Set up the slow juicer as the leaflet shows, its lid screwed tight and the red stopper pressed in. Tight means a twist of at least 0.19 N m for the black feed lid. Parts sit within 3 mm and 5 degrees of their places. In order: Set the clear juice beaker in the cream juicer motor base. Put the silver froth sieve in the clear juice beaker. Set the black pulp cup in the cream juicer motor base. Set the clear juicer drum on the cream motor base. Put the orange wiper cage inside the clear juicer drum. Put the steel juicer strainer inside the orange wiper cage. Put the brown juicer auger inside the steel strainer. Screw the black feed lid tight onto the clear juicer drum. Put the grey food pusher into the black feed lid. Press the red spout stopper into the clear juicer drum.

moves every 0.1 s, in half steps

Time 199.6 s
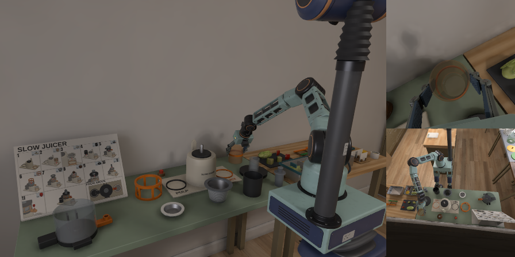C517 R566648623487580559598500521089e623542527

R499488492500492500500
R494468477500480500500
R484448456500466500500
R468442431500452500500
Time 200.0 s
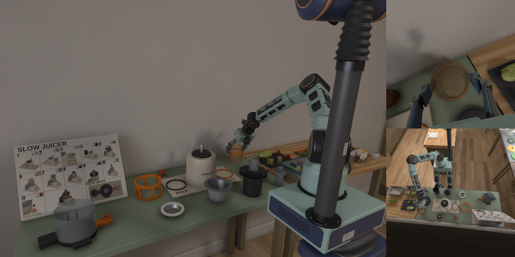C517 R565642618479580557594500535089e627536524

R458448416500444500500
R452456407500440500500e577496469
R451470403498440500500e586532480
R449482399498438500500
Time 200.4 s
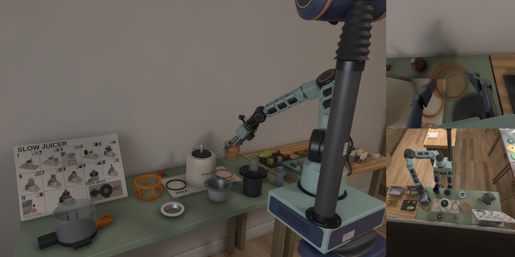C517 R555633598458580543571499571089e641534517

R449498401500440502500
R449514403500440502500
R461530424498448502500
R476542454498462502500
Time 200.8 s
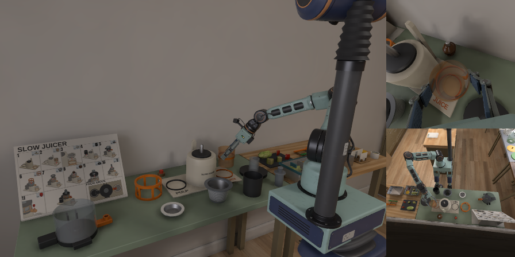C517 R545635579444580522535499594089e653548518

R488534481498478502500
R495516493
R498502498
hold
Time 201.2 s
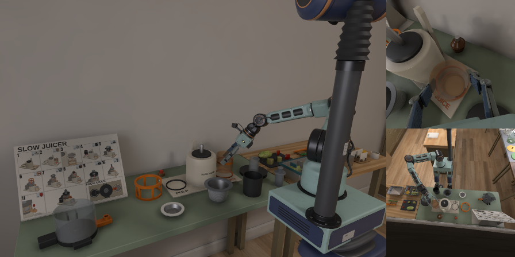C517 R544640576441580515526500597089e654556519

hold
R500508500
R498520500
R498528502
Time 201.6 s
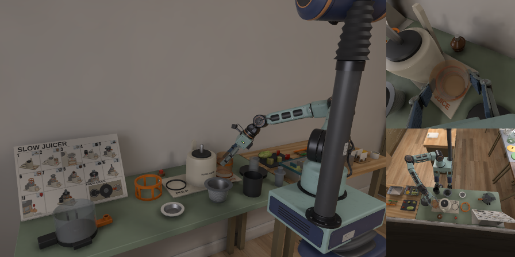C517 R543642576441580515526500597089e653557519

R500528500
R500518500
hold
R500504500
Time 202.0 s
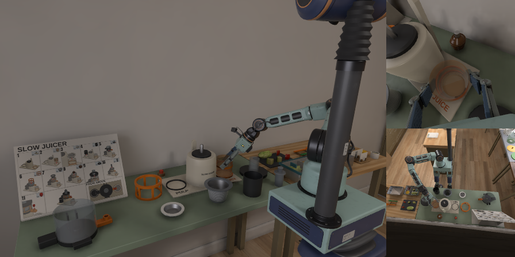C517 R543645576441579516526500597089e653559520

hold
R500500500
hold
hold
hold
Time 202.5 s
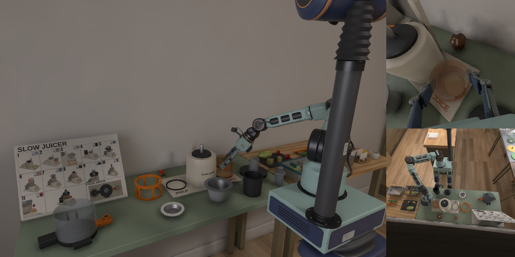C517 R543645576441580516526500597089e653558520

hold
R500500500500500500515
hold
hold
hold
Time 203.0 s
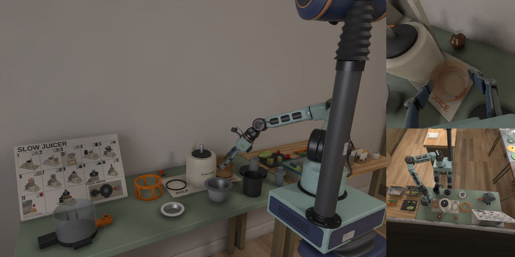C517 R543645576441580516526500597104e653558520

hold
hold
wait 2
R500478500
R498450500
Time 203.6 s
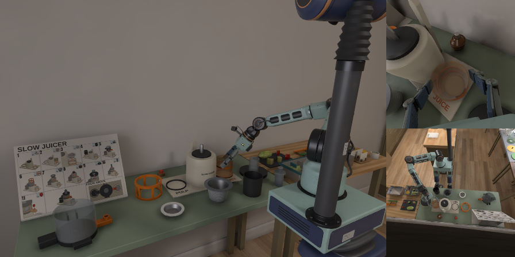C517 R543642576441579516526500597104e653558520

R498422496
R499410484
R494416455500498498500
R487442424
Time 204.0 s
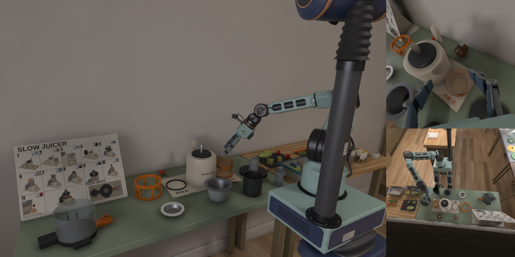C517 R542625569442580516526500597104e655546515

R481464404498496500500
R477482397498496500500
R470494393
R465500394498498498500
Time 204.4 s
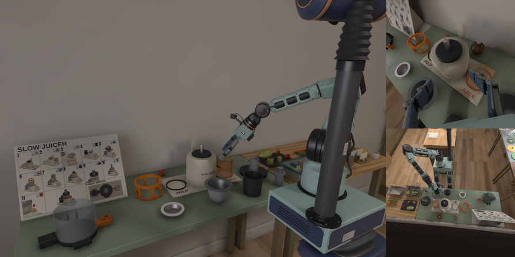C517 R537621547442580515524500597104e653531509

R461506396
R455508399498496500516
R449510403498496498500e403418481
R442512408e384420477
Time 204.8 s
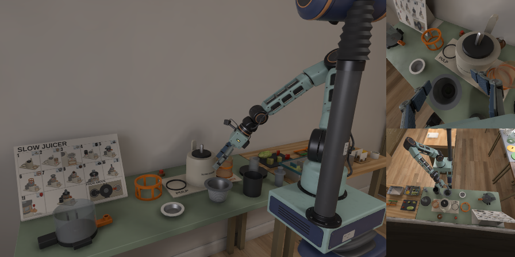C517 R527623526444581513522500597118e636512504

R437514416498498498500e409466502
R433514420e448520539
R428514429498498500500e454546560
R420514432e436550560
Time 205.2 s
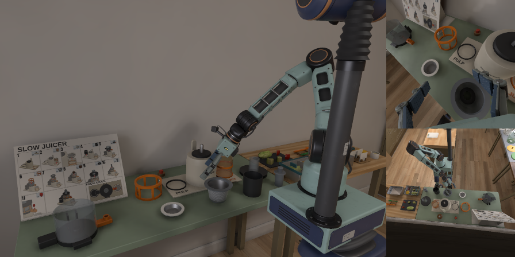C517 R512626508444582512521500598120e621513510

R413520436498498500500e417550555
R413526442500498500500e403550545
R414534448500496498500e398554539
R414542450
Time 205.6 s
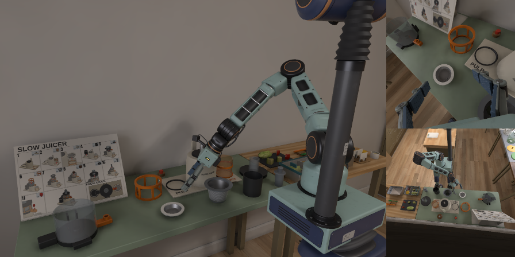C517 R493632496445583510519500598120e600524520

R427560461
R439574468500498500500
R459572482
R485556493
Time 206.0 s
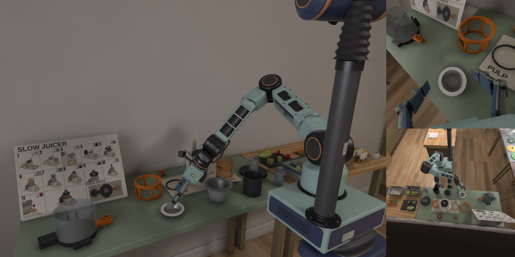C517 R481647490446583510518500598120e581539524

R498532500
hold
hold
R500500500
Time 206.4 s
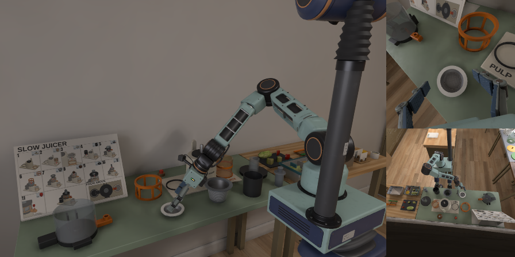C517 R481650490445583510518500598120e579543525

R500502500
R496518500500498500500
R494534499
R496544500e493548513
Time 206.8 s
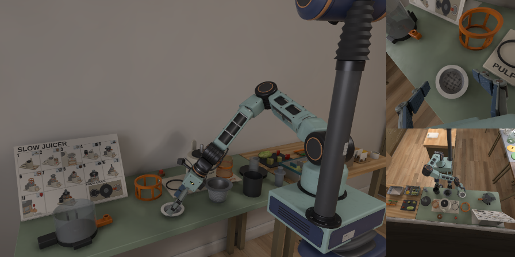C517 R480655490445583509517500599120e578546526

R498540498e497548514
R500526500e495526506
hold
hold
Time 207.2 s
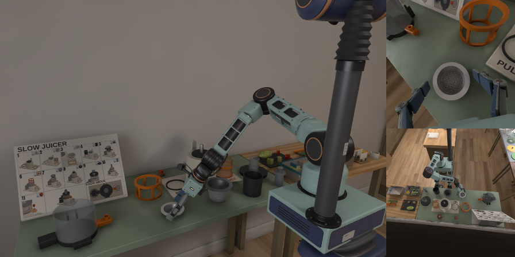C517 R480659490445583509517500599120e577553527

R500500500500500500471
hold
hold
hold
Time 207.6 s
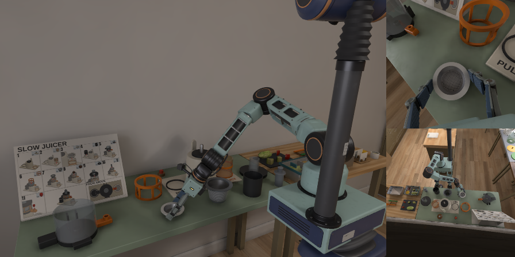C517 R480659490445583509517500599096e577553527

hold
hold
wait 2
R512480499500502500500
R528456501
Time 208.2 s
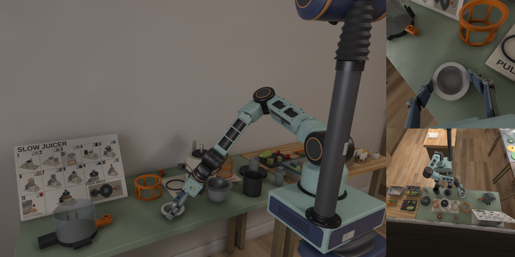C517 R481658490445583510518500598095e578551527

R545434508500504500500
R552424519
R559420534500504500500e584414482
R560424546500506500500
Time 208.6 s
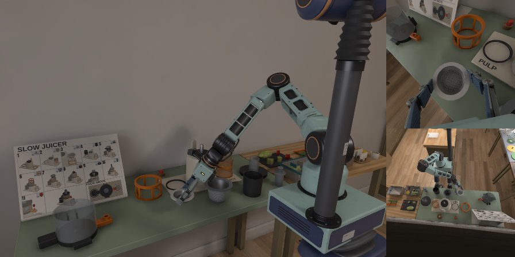C517 R492642494445583511520500598095e592535525

R559432558498506500500
R556438567500504498500
R552444573500504498500e574420440
R553446577500506500500e564428436
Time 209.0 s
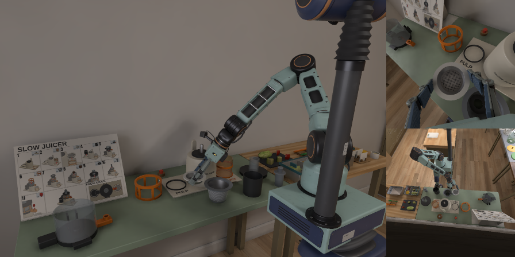C517 R504628508446583513524500597095e610516514

R551450579500506500500e552438436
R548452585500506500500e557464453
R546454585500506500500e574504485
R548456587500506500500e590532506
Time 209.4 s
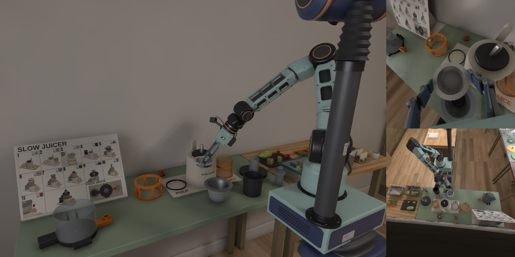C517 R515618525446583515528500596095e624509505

R550456585500504500500e587544512
R548458585502504500500e576544507
R548460585502506500500
R548462587500506500500
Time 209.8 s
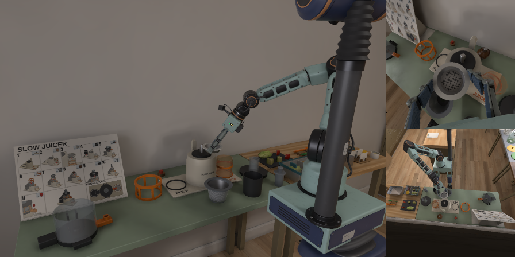C517 R526608544447583517532500595095e641519507

R550466589500506500500
R550474589502506500500
R550486591502506498500
R548506587500506498500
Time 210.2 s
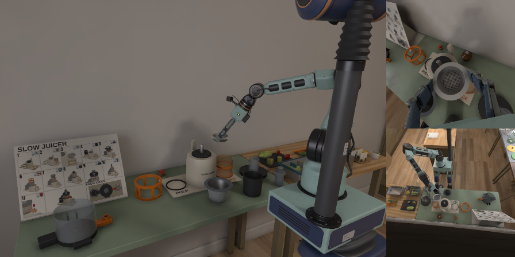C517 R537602563448583519535500594095e649528509

R541540574500506500500
R531572555502506500500
R515590530
R505596511
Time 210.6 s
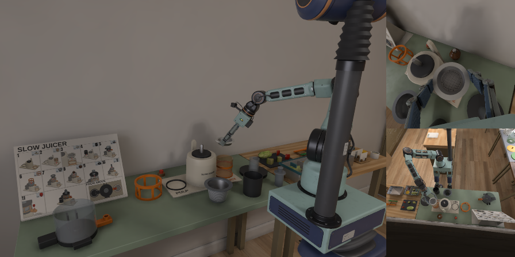C517 R543615576448583521538501592095e651537514

R502584500500502500500
R500560498500502500500
R500532498
hold
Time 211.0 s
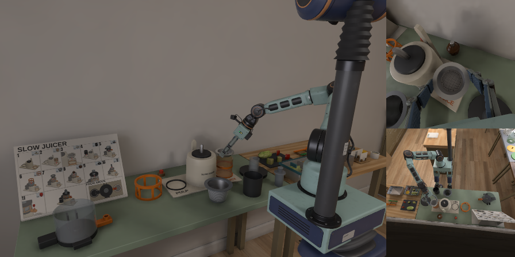C517 R544629576449583522539500592095e650541517

hold
hold
hold
hold
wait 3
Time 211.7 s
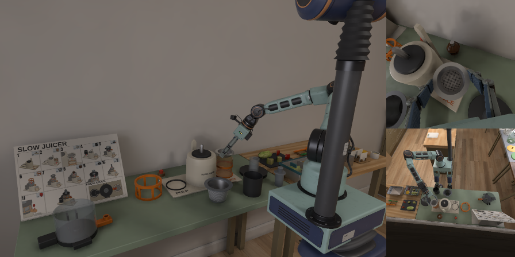C517 R544629576449583522539500592095e649541517

R502516500
R502532500
R500540500
R500536500
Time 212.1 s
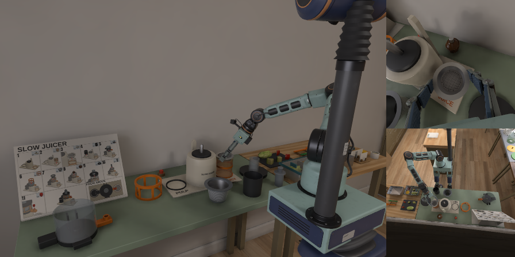C517 R544636576449583522539500592095e649544518

R500520500
R502508500
hold
hold
R500502500500500500512
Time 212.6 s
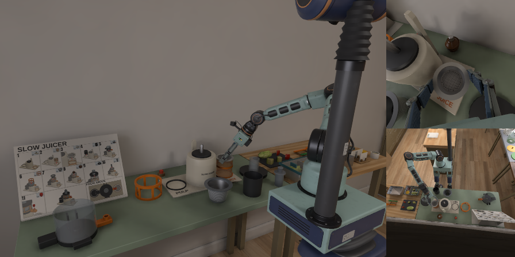C517 R544637576449583522539500592095e648545519

hold
R500500500
hold
hold
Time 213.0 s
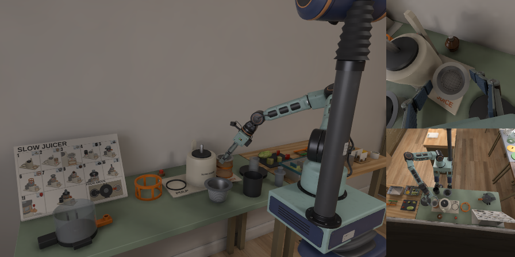C517 R544638576449583522539500592108e649545519

R500500500
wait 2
R513482489500500498500
R528466476498498498500
R544460454498496496500
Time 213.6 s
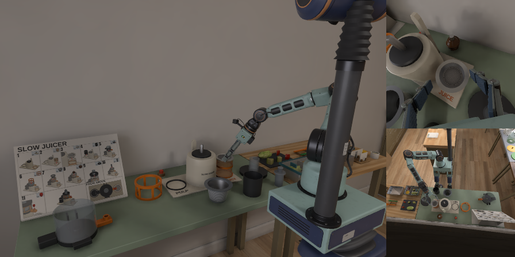C517 R548633572449584521538500592108e651542516

R552464432498496496500e549466446
R552472414498496496500
R551484408497494494512
R549490404497494494500
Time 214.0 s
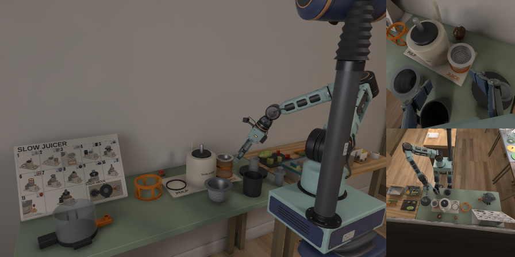C517 R559627554452586519535499594112e661533503

R549494406496494496500
R549500406496494496500
R546508410496494496500
R532522435496496496500
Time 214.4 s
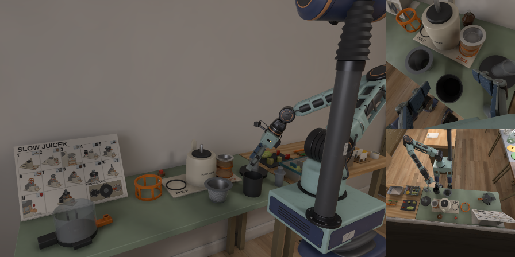C517 R570628534454587516532499595120e669526488

R518532461496496496500
R508522483
R503508494
hold
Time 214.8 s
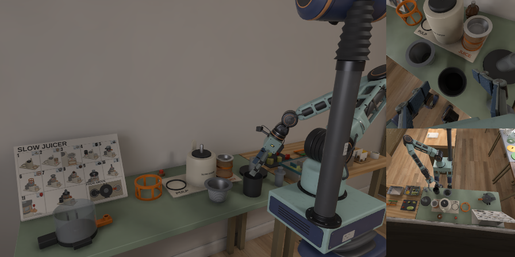C517 R571632531455588515531500595120e670525486

hold
R500518500
R500536500e494510522
R500550500e489514529
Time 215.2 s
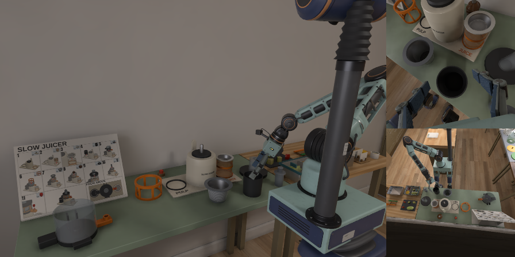C517 R571637531455588514531500595120e669526489

R500556498e487516535
R500550498
R502540500
R502524500
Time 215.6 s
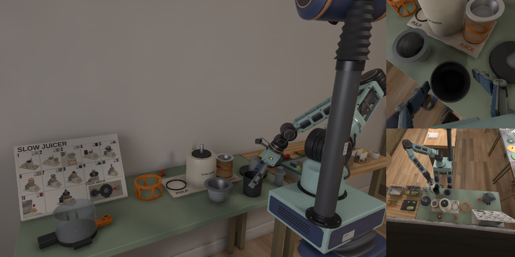C517 R571647531455588514531500595120e667530495

hold
hold
R500498500500500500465
hold
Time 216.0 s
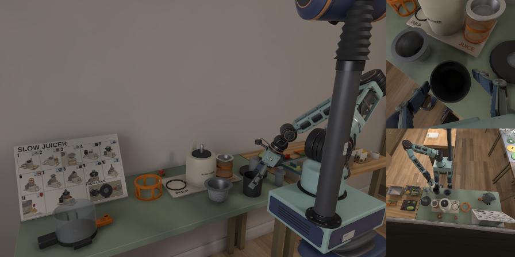C517 R571647531455588514531500595116e666531496

hold
hold
hold
hold
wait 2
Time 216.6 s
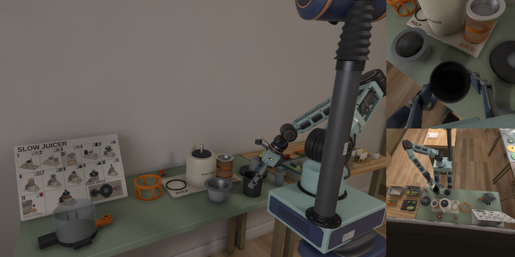C517 R571647531455588514531500595089e667531496

R500478502
R500452502
R500426498500502500500e510464453
R498406500500508500500e514462439
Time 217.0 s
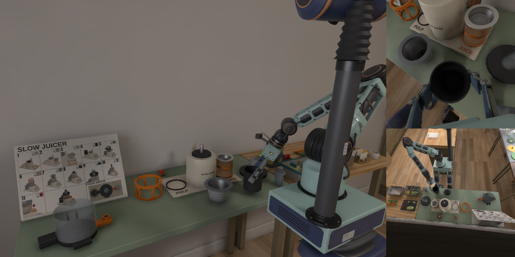C517 R571638531456588515532500595089e667525490

R494396499500520500500e498446432
R486398499500530502500e478430432
R474400498500536502500e458420436
R462406497500538502500e443420445
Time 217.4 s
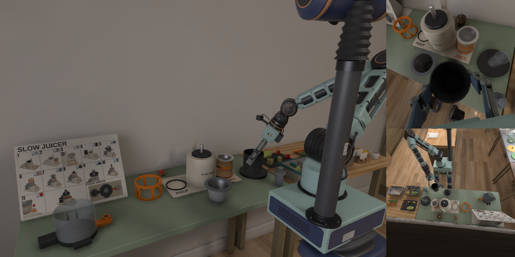C517 R569616531459588523550500587089e663511476

R444416495500538500500e420420455
R430426494500538500500
R416446494500538502500
R406456495502538502500
